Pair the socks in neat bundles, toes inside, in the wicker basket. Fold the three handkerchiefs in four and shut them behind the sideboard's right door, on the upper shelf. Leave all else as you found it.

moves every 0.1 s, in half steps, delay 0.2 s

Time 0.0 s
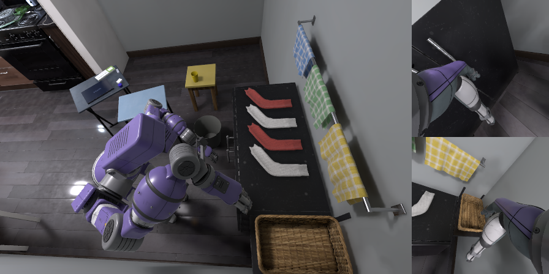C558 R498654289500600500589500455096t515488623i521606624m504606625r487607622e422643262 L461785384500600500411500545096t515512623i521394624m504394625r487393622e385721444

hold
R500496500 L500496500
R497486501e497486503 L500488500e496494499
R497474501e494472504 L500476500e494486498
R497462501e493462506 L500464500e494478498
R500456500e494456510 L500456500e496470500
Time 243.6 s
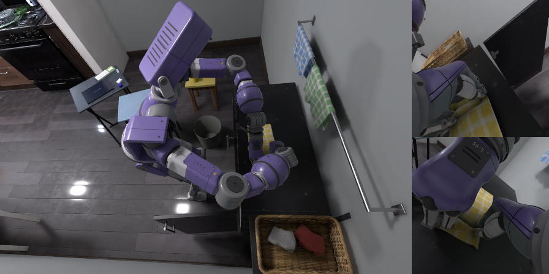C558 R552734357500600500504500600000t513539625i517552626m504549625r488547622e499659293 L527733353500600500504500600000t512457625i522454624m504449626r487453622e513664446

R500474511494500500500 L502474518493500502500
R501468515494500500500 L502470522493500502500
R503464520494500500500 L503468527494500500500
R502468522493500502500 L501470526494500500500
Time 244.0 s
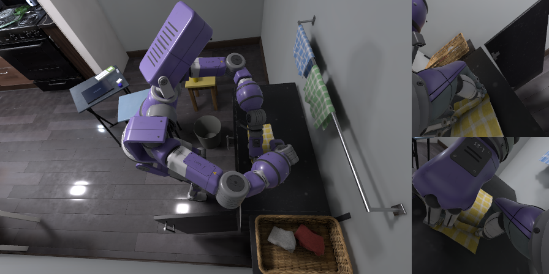C558 R552730358500600497504503600000t513539625i517552626m504549626r488547622e500655294 L527729356500600496504504600000t512457625i522454624m504449626r487453622e512663452

R503470527493500502500e517470522 L502472529493500502500
R502474529494500500500 L503474531493500502500
R502476533494500500500 L504476534493500502500e489486539
R500480532493500502500 L502480533496500500500e488488536
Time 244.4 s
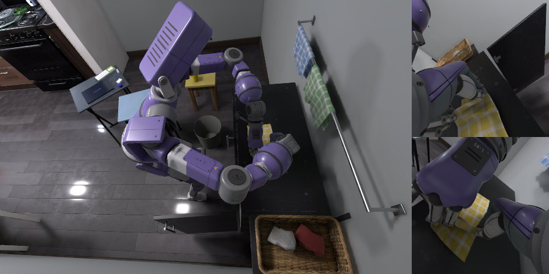C558 R552723363500600492504508600000t513539625i517552626m504549626r488547622e503649298 L527722362500600491504509600000t512457625i522454624m504449626r487453622e510661460

R502484529 L502486529496500500500
R502488522496500499500 L502492522
L501496513
hold
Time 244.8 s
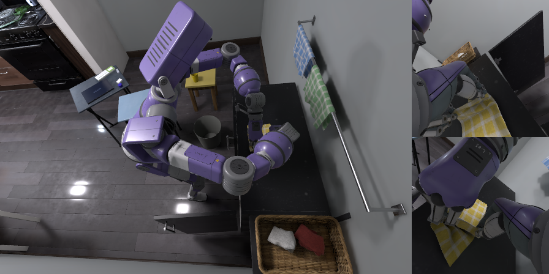C558 R552719370499599488504512599000t513539625i517552626m504549626r488547622e505646302 L527719368500599487504513599000t512457625i522454624m504449626r487453622e507660467

R500502500
hold
hold
hold
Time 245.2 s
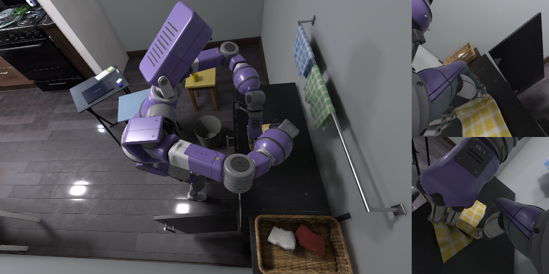C558 R552719371500599487504513599000t513539625i517552626m504549626r488547622e505645303 L528718369499599487504513599000t512457625i522454624m504449626r487453622e507660467

R499504491502500501500 L499504491
R498508482 L499508480503500499500
R499514474504500500500 L498514471504500500500
R499516470506500500500 L498518467506500500500
R498522467506500500500 L496522466506500500500
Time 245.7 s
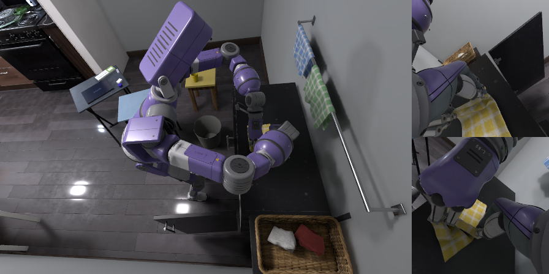C558 R552720368500599488504512599000t513539625i517552626m504549626r488547622e504647300 L527719367500599488504512599000t512457625i522454624m504449626r487453622e508660464

R499524470506500500500 L498524467507500498500
R497526473506500500500 L497528469507500498500
R499528476506500500500e489518485 L497530473504500500500e508506462
R499532476507500498500e490520487 L499532476506500500500
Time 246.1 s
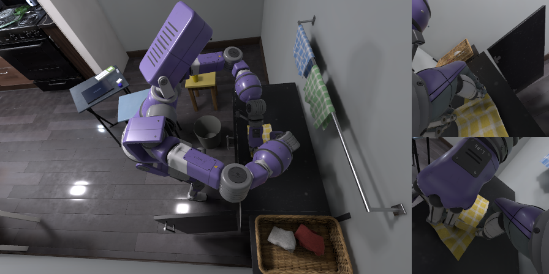C558 R552725361500600494504506600000t513539625i517552626m504549626r488547622e501652295 L527725359500600494504506600000t512457625i522454624m504449626r487453622e511662455

R500530478507500498500 L498532478507500498500
R498526482506500500500 L496528481507500498500
R499518487504500500500 L499520487
R500510494 L500510494
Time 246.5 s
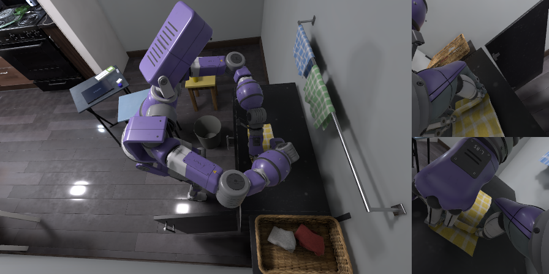C558 R552732357500600499504501600000t513539625i517552626m504549626r488547622e499657293 L527732354500600499504501600000t512457625i522454624m504449626r487453622e513663448

hold
hold
hold
R501500498m501493496 L500502500
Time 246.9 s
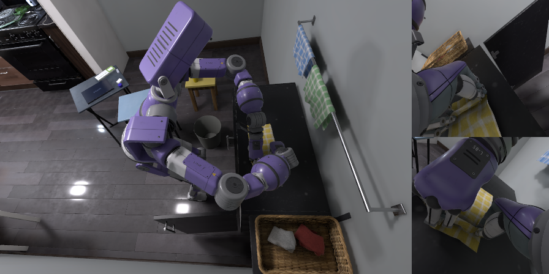C558 R552733356500600500504500600000t513539625i517552626m504549626r488547622e498658292 L527733353500600499504501600000t512457625i522454624m504449626r487453622e513664446

R499498497502500501500t503515494i503490496m500500498r499506501
R500498496t502497498i503505499m500513500r499518502
R500500496503500499500t501485499i502517500m500520500r500520501
R501500496t500482500i501519500m501516500r501512499
